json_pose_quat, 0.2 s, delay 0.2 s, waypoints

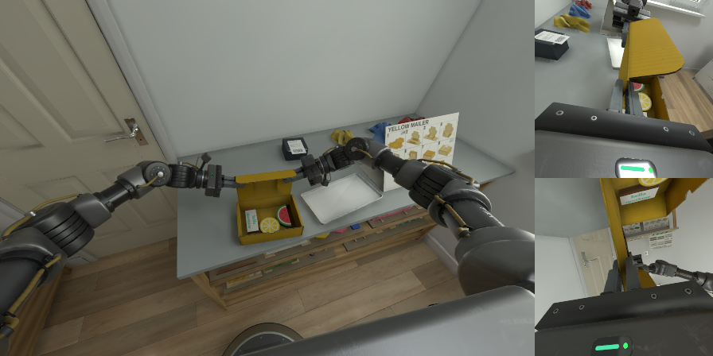R 600 -181 1001, 4 94 -34, -100 3 -4, 8. L 605 -11 1005, -3 -94 -34, -100 4 -3, 6. Base. Head -11 46. Camera 131 -16 1519, 68 -13 -72, -19 -98 0
{"right": {"position": [0.600, -0.181, 1.001], "rotation": [0.421, -0.579, 0.581, 0.389], "gripper": 0.008}, "left": {"position": [0.605, -0.011, 1.005], "rotation": [0.405, 0.559, -0.598, 0.407], "gripper": 0.006}, "base": [0.000, 0.000, 0.000], "head": [-0.195, 0.807]}

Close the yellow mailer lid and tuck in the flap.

{"right": {"position": [0.556, -0.178, 0.990], "rotation": [0.522, -0.644, 0.490, 0.267]}, "left": {"position": [0.560, -0.011, 0.993], "rotation": [0.284, 0.469, -0.658, 0.516], "gripper": 0.005}, "base": [0.000, 0.000, -0.001]}
